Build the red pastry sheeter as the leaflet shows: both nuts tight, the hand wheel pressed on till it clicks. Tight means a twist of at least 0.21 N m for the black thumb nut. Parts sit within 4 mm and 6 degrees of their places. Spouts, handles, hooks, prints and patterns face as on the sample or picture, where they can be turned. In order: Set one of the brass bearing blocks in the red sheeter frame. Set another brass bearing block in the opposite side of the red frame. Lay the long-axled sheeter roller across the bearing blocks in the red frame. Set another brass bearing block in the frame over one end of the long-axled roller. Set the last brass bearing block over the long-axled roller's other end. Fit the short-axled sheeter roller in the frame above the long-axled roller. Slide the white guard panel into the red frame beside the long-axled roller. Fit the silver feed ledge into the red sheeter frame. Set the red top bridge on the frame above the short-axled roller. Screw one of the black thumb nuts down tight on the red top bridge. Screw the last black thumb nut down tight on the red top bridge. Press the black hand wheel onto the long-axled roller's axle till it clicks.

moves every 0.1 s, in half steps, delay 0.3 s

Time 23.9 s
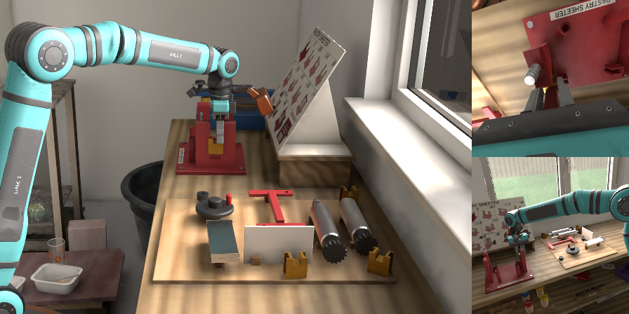C520 R493650670500600500497500600027

hold
hold
R497504499500500500510
R497502499500500500508
hold
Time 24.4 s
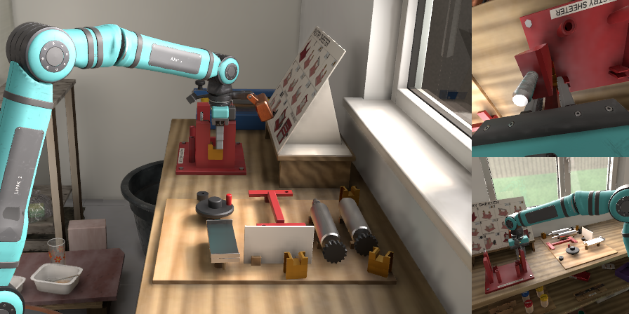C520 R493652670500600500497500600027

hold
hold
hold
hold
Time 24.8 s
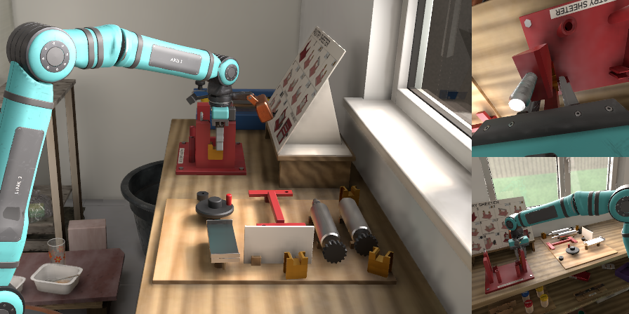C520 R493653670500600500497500600035

R499478498
R499454498
R499424498
R497404499
R496392498
R499392494
R504408476
